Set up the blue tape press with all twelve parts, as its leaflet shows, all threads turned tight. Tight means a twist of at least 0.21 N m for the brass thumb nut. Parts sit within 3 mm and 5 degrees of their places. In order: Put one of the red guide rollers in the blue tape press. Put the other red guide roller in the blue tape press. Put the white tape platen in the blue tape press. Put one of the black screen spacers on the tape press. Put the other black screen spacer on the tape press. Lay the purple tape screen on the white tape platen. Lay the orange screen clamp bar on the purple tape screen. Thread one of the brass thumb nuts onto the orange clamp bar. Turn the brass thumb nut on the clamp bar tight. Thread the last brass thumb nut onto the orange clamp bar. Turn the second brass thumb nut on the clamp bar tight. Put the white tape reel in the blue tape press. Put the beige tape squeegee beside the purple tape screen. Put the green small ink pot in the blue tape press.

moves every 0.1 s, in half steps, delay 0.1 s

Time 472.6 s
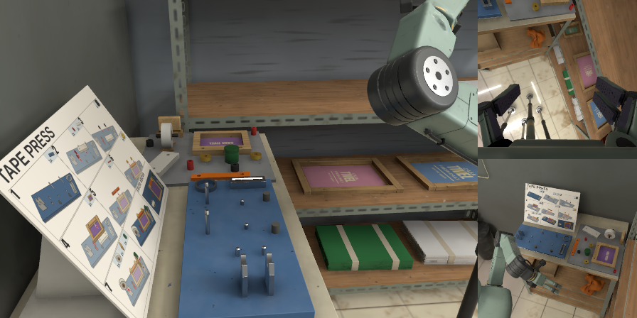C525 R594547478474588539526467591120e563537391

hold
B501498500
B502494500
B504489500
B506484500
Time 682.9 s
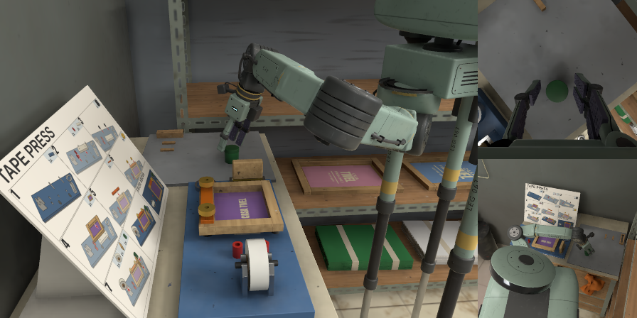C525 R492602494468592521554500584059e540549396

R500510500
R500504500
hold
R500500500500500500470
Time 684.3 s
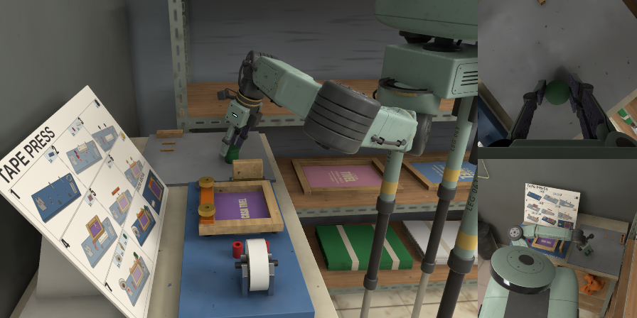C525 R492604494468592521554500584040e539550396

R500478497
R496466482500498500500
R489460463500496500500
R480464439500492500500
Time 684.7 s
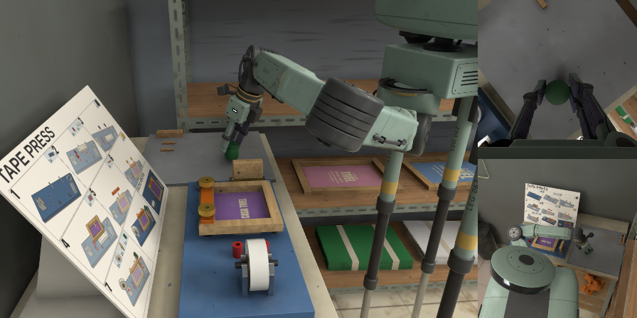C525 R492600493468592521554500584040e541549395

R475474422499490499500
R472478413499492499500
R472480410500492500500
R472478410500490500500
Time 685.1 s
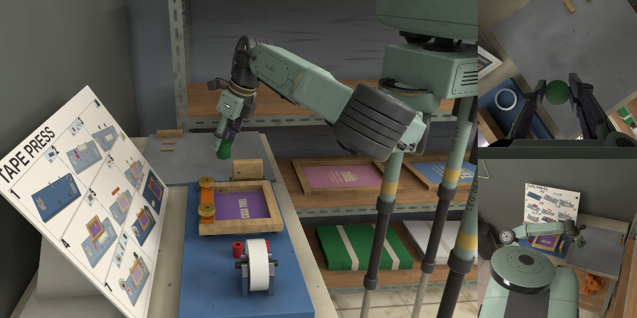C525 R487593477467593519549500587040e551550388

R474480412499490501500
R475484416499490501500
R478494425499492501500e529518484
R484510446499494499500
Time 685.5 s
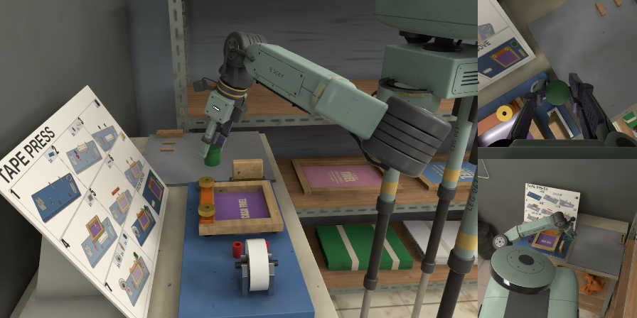C525 R481589458466592517543499591040e561553382

R491526470
R496526490499498501500
R499520499
R500514500
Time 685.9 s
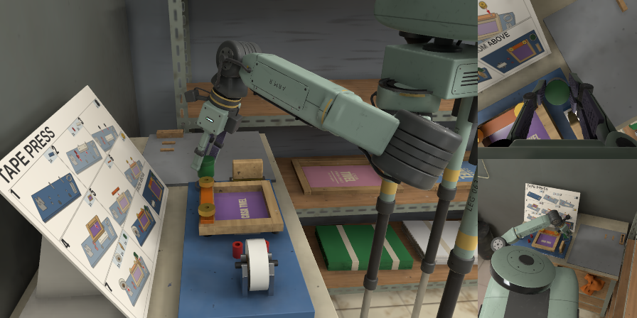C525 R478593450465593515540500592040e563557380

hold
R500502500
hold
hold
hold
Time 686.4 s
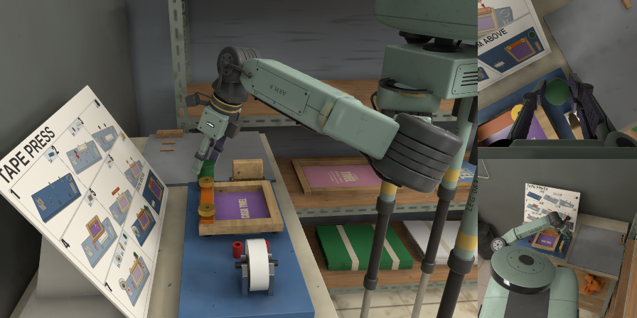C525 R478595450465592515540500592040e564558379

R500506500
R500514500500502497500
R500518500
R500518500
R500516500
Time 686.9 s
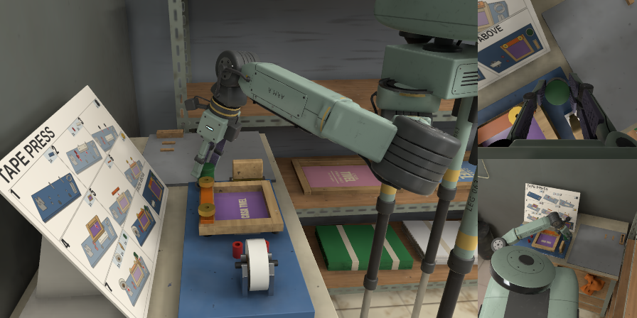C525 R478598450466593515540500591040e563559379

R500514500
R500508500
hold
hold
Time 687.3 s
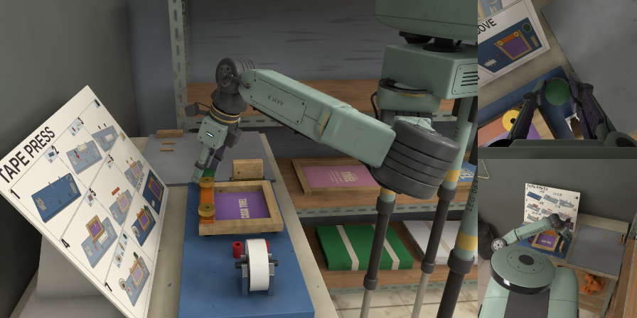C525 R478601450466593515540500591040e563560379

R500500500500500500514
hold
hold
hold
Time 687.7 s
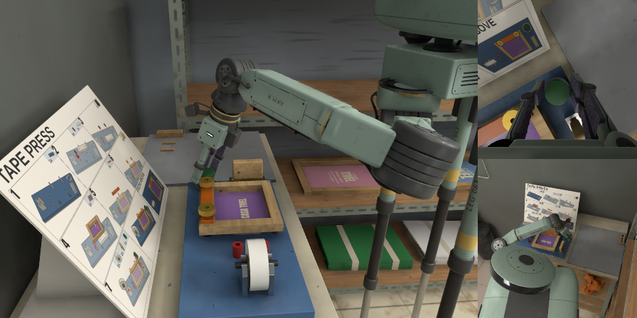C525 R478601450466593515540500591049e563560379

hold
hold
R500494500
R500484500
R500468500500500500528
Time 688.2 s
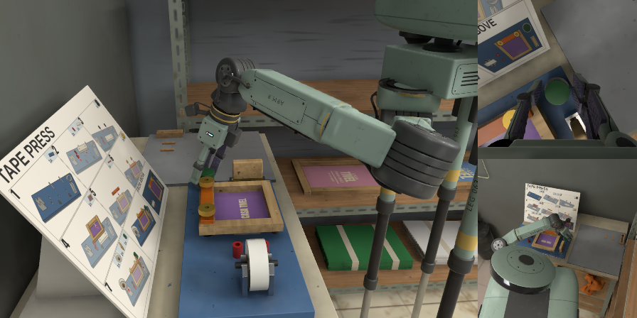C525 R478600450466593515540500591054e563560379

R500448500
R503434500497498500500
R507430502494498500500
R513430502492500497500
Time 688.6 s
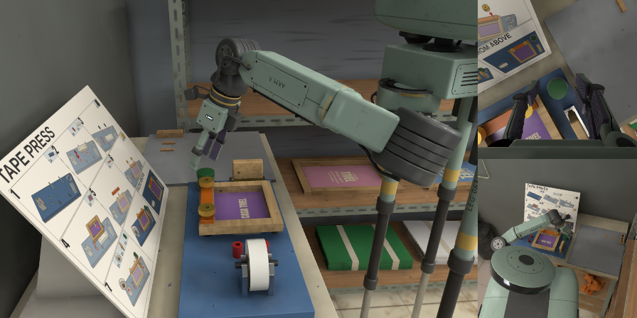C525 R478590449466593514540500592067e563555380

R518430502487498495500
R523434503483496497500
R524442502482498498500e487466521
R520454500486498497500e476490515
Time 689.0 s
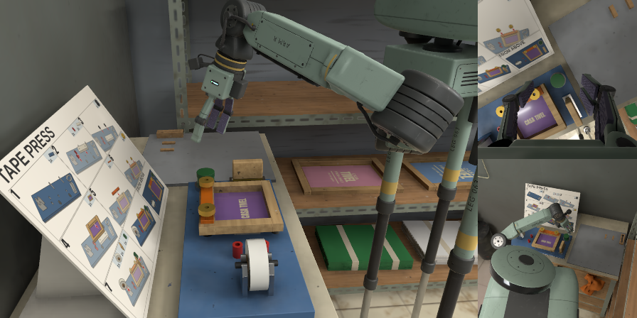C525 R482574450468595505538508592082e563542385

R511472500490498496500e484490512
R507486499493498498500e494488508
hold
R500500500
